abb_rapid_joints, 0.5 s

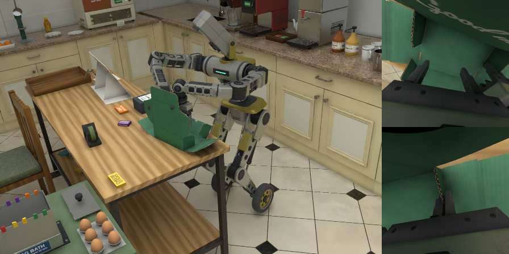R joints 110 21 -120 88 -81 64 -114, 520 -91 831, 20 0 -98, -5 -100 -1, 2. L joints 95 17 -86 76 -87 97 -116, 501 56 896, 0 0 -100, 7 -100 0, 76. Torso joints 291. Base. Camera 1684 1322 1781, -62 -63 -46, -68 73 -8
T_ROB_R: MoveAbsJ [109.6,20.8,-119.9,87.9,-80.6,63.8,-114.3], vmax, fine, tool0;
T_ROB_R: g_MoveTo 2.4;
T_ROB_L: MoveAbsJ [94.9,17.2,-86.1,76.2,-86.7,96.5,-116.5], vmax, fine, tool0;
T_ROB_L: g_MoveTo 75.6;
Set_torso [290.9];
Set_base [0.0,0.0,0.0];

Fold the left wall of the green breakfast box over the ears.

T_ROB_R: MoveAbsJ [108.3,20.7,-120.3,87.2,-80.7,62.9,-115.0], vmax, fine, tool0;
T_ROB_R: g_MoveTo 3.1;
T_ROB_L: MoveAbsJ [99.3,22.5,-86.7,76.6,-83.1,99.0,-86.2], vmax, fine, tool0;
Set_torso [289.6];
Set_base [0.0,-0.1,0.0];
